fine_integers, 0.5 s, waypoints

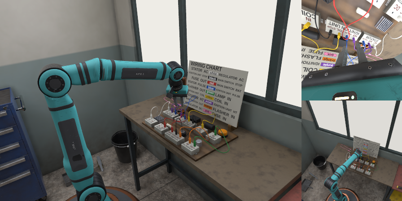R 518 -350 151, 32 2 -95, -6 100 -1, 26. Base. Camera -547 -692 658, 83 40 -39, 40 -91 -10
51778,-35004,15097,-898,28111,73,2608,0,0,0

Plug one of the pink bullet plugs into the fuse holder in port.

66850,-28469,14828,-7957,32439,-848,2608,-2,2,1
